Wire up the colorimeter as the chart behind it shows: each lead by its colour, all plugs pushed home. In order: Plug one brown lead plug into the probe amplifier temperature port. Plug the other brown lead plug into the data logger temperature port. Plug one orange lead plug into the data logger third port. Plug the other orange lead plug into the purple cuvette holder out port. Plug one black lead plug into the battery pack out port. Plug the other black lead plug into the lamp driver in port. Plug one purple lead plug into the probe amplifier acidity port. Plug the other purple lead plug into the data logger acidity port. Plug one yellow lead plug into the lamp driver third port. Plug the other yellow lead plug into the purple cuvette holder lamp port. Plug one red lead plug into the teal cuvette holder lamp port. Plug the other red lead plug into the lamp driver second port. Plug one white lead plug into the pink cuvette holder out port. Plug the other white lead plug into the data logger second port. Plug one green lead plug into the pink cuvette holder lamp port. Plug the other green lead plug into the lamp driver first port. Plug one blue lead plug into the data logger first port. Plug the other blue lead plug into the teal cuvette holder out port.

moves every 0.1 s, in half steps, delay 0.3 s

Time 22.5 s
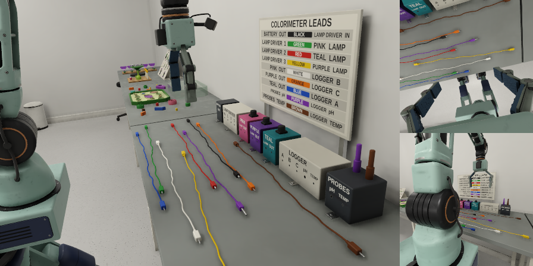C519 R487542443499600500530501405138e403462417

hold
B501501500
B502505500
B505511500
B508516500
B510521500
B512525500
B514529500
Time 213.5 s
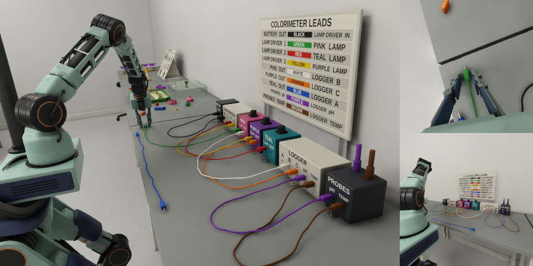C519 R419615628492590542599501517030e422498528

hold
hold
R502504499
hold
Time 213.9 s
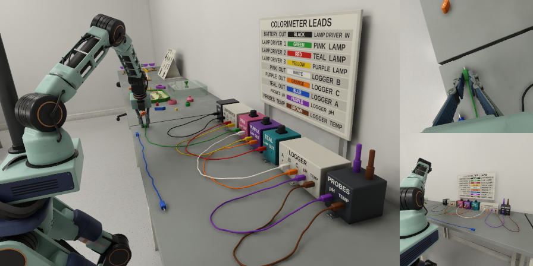C519 R419615628492590542599501517014e422499528

hold
hold
R502494499
R502482499
R504462499500502500500
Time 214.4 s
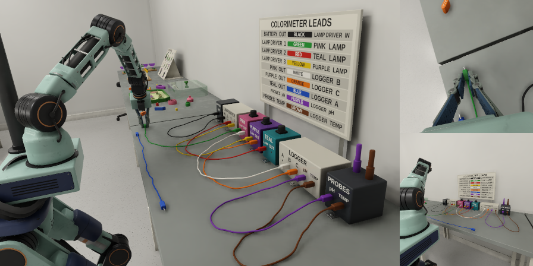C519 R419615628492590542599501517013e422499528

R510450497499506498500
R525450493499512498500
R541458490500518500500
R562474484500526500500
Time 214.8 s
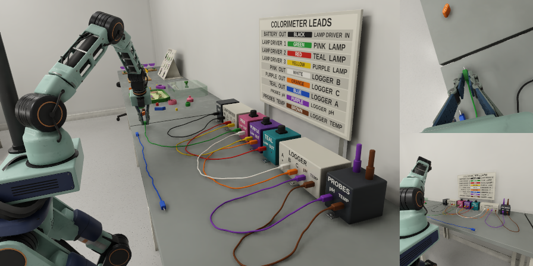C519 R420609628493591542599501515013e421496527

R576486482500532500500
R582494480500536500500
R584494480500538500500
R584496480500538500500
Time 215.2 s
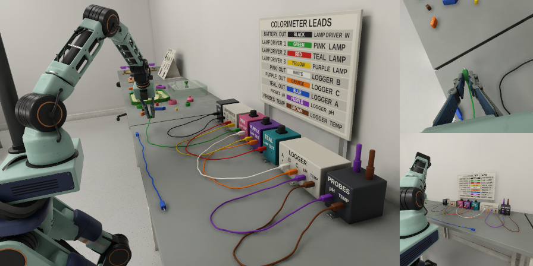C519 R430602625500591542600501499013e419491523

R582496480499536498500
R581496478499536498500
R581494478499536498500
R583496478500536500500
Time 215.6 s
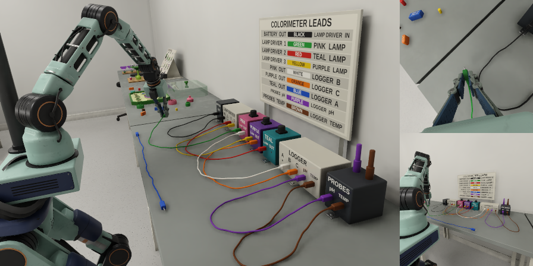C519 R449601620511591540596501471013e419490522

R584496480500536500500
R582496480500536500500
R581494478499538498500
R581496478499538498500
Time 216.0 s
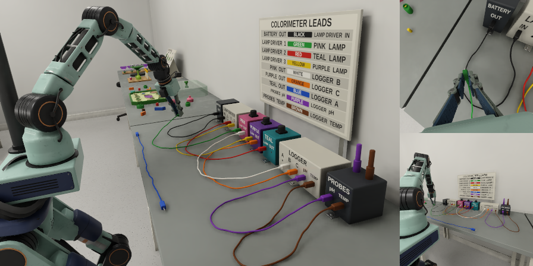C519 R467600616521591535584501447013e418491523

R583496478501536498500
R581496478502536499500
R579496479500536500500
R572502481499532498500
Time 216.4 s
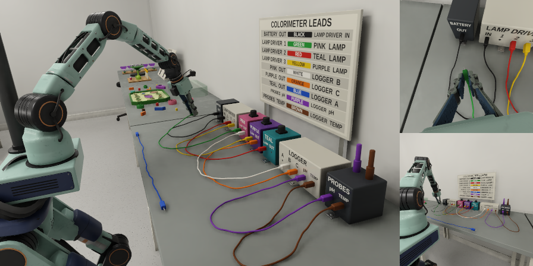C519 R485599611531591527566500425013e420495526

R561510482499528498500
R549518483500526500500
R537524485502520499500
R530526487501516498500
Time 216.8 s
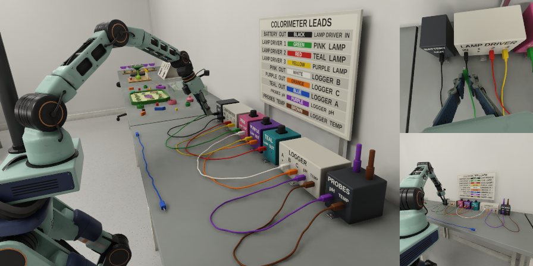C519 R502599607536591519545501411013e424502530

R522522489499512498500
R513516494500508500500
R509510495500506500500
hold
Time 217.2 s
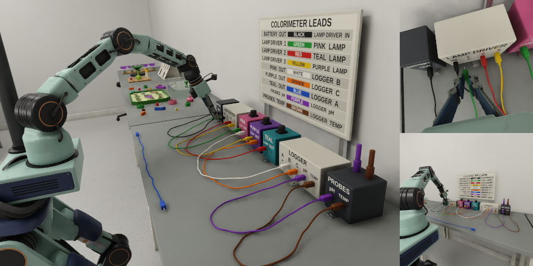C519 R509604604539591514532501405013e427509533

hold
hold
hold
hold
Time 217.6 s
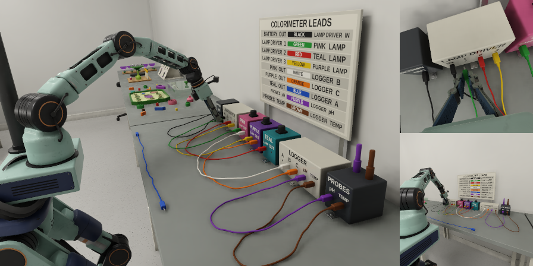C519 R511606603539591512527501404013e428512534

R504500499
R509502495
R515504494
R517504493
R516502497
R515500502
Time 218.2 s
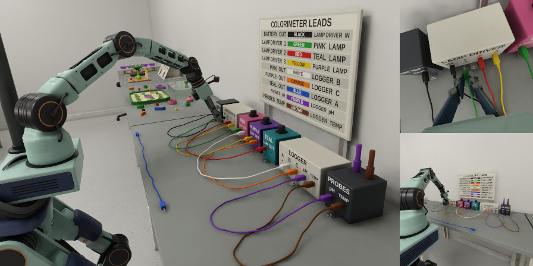C519 R512606603539591512527500404013e428512534

R516500504
R518500503
R521500506
R527500507
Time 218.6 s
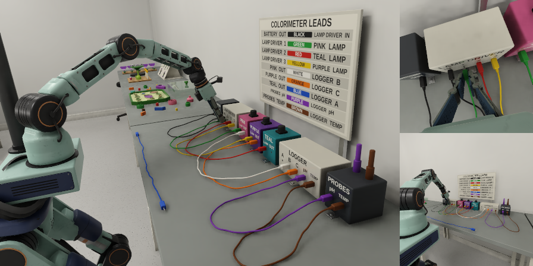C519 R516607602539591512528500404013e431515533

R528500509
R525500507
hold
R525500507
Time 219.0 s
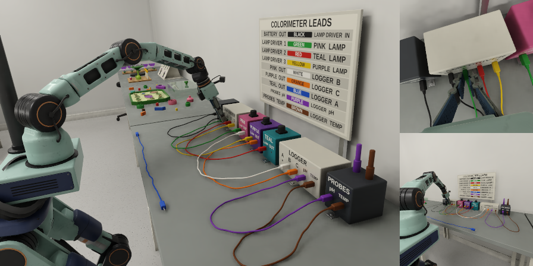C519 R518607603538592511527500404013e433519534

hold
hold
R511500503
R500500500
R498500501
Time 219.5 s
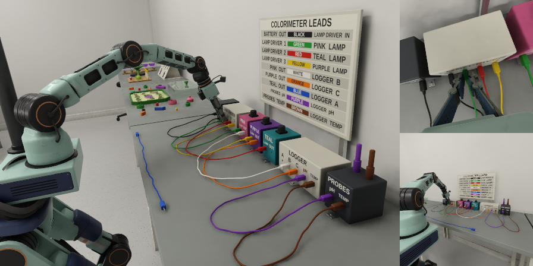C519 R518607603537592511528500404013e434521534

R500500500501500498517
hold
hold
hold
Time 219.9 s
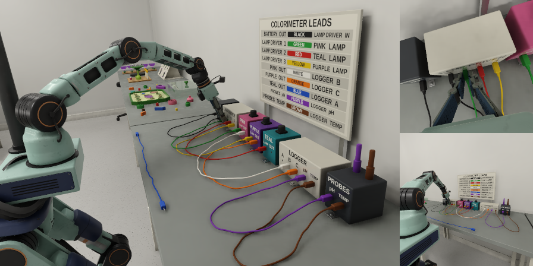C519 R518607603539591512528501404013e432517533

hold
hold
R496492499
R491480497
R483464492
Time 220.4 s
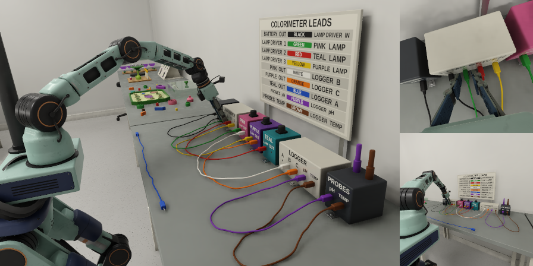C519 R518607603540591512528501404030e432517533

R477452486500502500500
R471452471500508500500
R469460453499512502500
R469476430499516502500
